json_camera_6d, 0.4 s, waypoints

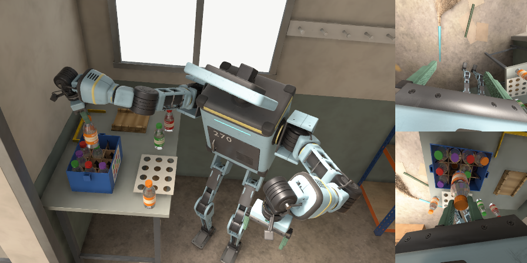R -473 -58 1360, 13 69 71, -31 -65 69, 30. L 205 321 986, -7 74 66, -85 -39 35, 110. Base. Camera 1255, 7 -75 -66
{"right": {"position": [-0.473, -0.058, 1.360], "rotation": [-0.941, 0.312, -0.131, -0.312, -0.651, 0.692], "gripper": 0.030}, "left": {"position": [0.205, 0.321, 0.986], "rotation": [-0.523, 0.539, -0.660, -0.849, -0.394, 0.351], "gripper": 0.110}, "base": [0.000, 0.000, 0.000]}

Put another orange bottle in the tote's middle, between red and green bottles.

{"right": {"position": [-0.476, -0.033, 1.353], "rotation": [-0.947, 0.297, -0.120, -0.293, -0.650, 0.701], "gripper": 0.022}, "left": {"position": [0.205, 0.321, 0.985], "rotation": [-0.523, 0.539, -0.660, -0.849, -0.394, 0.351], "gripper": 0.110}, "base": [0.000, 0.000, 0.000]}
